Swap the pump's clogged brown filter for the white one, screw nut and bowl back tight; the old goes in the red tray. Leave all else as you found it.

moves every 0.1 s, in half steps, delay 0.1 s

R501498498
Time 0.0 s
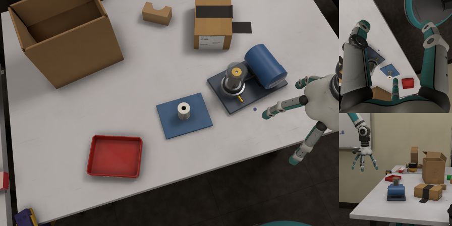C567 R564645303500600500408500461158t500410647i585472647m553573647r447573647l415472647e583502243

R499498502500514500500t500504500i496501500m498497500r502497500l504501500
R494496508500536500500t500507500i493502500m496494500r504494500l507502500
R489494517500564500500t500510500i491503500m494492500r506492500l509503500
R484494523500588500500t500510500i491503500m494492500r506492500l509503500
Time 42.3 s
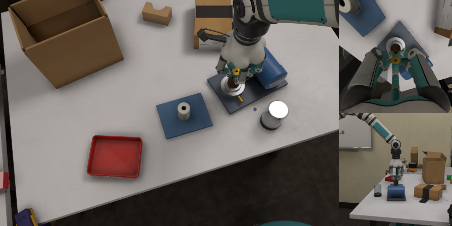C567 R534668349500600500587500549019t500483646i517495646m511515646r490514646l483494646e565542275

R503496499500392500500
R501496498500392500500
R501496498500394500500i482504490r512486489l516508490
R501496498500394500500
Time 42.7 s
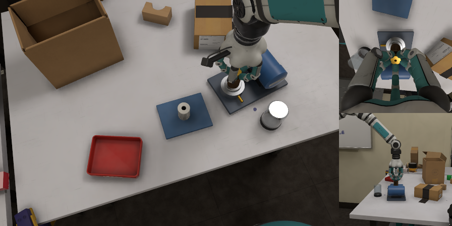C567 R534668349500600500527500596019t500483646i517495646m511515646r490514646l483494646e564542275

R503496499500394500500
R503496499499394502500
R501496498500394500500
R501496498500394500500
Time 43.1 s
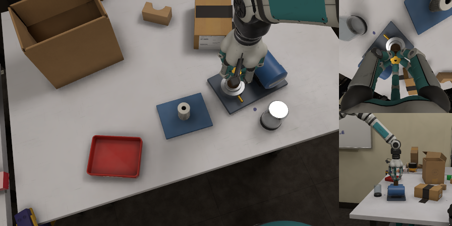C567 R534668349500600500451500587019t500483646i517495646m511514646r490514646l483494646e565542275

R501496498500392500500i482503490m488486489
R501496498500392500500
R501496498500394500500
R501496498500394500500
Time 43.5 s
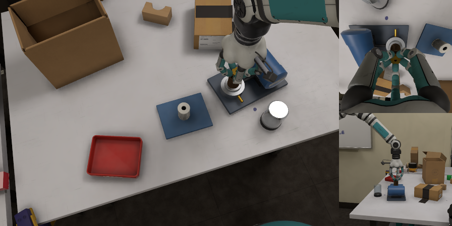C567 R534668349500600500404500527019t500483646i517495646m511514646r490514646l483494646e565542275

R501496498500394500500
R501496498500394500500
R501496498500394500500
R501496498500392500500
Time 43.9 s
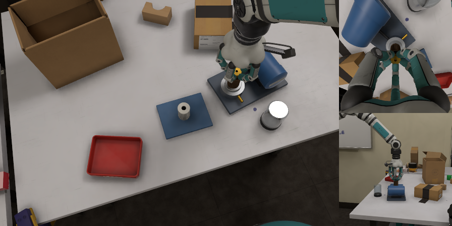C567 R534668349500600500413500451019t500483646i517495646m511514646r490514646l483494646e565542275

R501496498500392500500m488486490l515509490
R501496498500394500500
R501496498500394500500
R501496498502394501500
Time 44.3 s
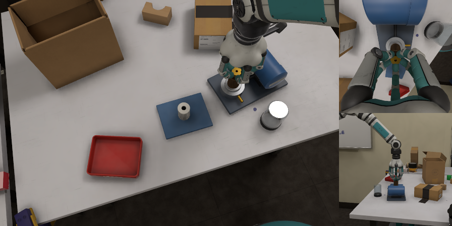C567 R534668349501600500473500404019t500483646i517495646m511514646r490514646l483495646e564542275

R501496498502400501500
R501496498500436500500
hold
hold
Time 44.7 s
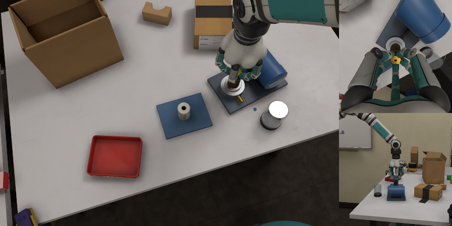C567 R534668349501600500520500402019t500483646i517495646m511515646r490514646l483495646e564542275

hold
Rt500506497i491502495m493493495r506493495l508504495
Rt500501500i499500500m500499500r500499500l501500500
R501496498499502502500t500499500i501500500m500501500r500501500l499500500
hold
R503498499500502500500t500499499i500500499m500500499r500500499l499500499
